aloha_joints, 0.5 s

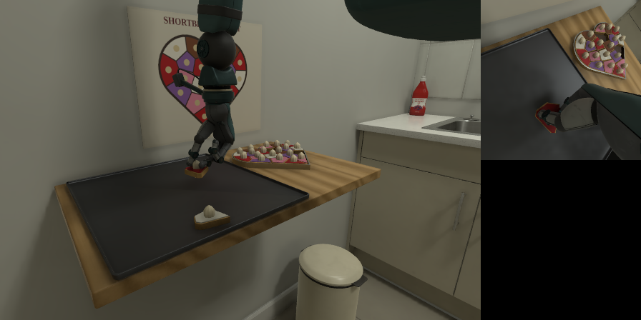R joints -5 56 114 11 90, 473 68 49, -5 60 -80, 7 -80 -60, 0, tips 47 37 121, 20 43 118, 5 40 64. Torso joints 841. Base. Camera 26 406 234, 68 -68 -30, -71 -71 -1
[-0.082, 0.969, 1.989, 0.186, 1.564, 0.00, 0.047, 0.037, 0.121, 0.020, 0.043, 0.118, 0.005, 0.040, 0.064, 0.841, 0.000, 0.000, 0.000]

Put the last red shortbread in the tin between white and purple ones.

[0.102, 0.908, 2.038, 0.199, 1.380, 0.00, 0.045, 0.039, 0.121, 0.020, 0.043, 0.118, 0.005, 0.040, 0.064, 0.841, 0.000, 0.000, 0.000]
